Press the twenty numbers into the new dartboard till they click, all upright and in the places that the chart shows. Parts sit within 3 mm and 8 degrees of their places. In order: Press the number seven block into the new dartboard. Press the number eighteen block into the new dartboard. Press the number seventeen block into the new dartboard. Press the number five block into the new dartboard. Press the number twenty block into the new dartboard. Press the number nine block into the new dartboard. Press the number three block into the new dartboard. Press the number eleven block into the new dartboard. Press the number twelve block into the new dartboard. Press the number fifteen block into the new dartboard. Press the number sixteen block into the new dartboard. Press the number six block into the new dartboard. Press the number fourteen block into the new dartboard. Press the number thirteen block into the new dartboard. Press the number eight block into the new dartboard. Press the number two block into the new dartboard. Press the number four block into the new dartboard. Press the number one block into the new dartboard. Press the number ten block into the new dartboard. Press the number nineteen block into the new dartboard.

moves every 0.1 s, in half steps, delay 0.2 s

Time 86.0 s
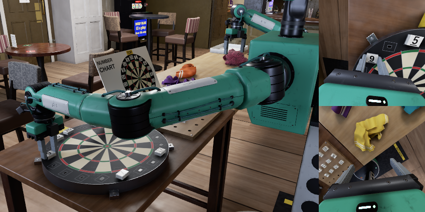C521 R604571646500600500586500550110e693552642 L410627462500600500550500586033e489564408

L504500500500500500513
hold
L504500498
R502502498
L502492498
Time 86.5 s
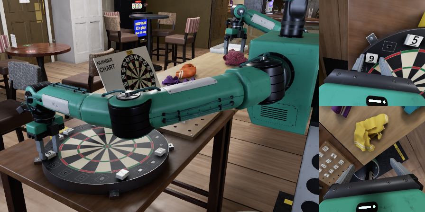C521 R604571646500600500586500550110e693552642 L410626462500600500550500586046e489564408

L500470498
L510456506
L534460522
L558472540500498500500
L580484556
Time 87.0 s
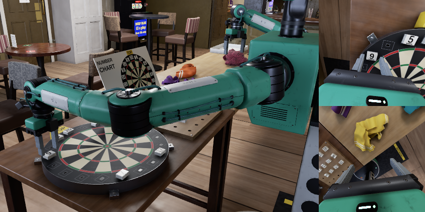C521 R604571646500600500586500550110e693552642 L411620463500600500550500586046e489562407

L592492566500498500500e498502506
L598498570500496500500e494504514
L598498570e490506522
L598502570502498498500e488506526
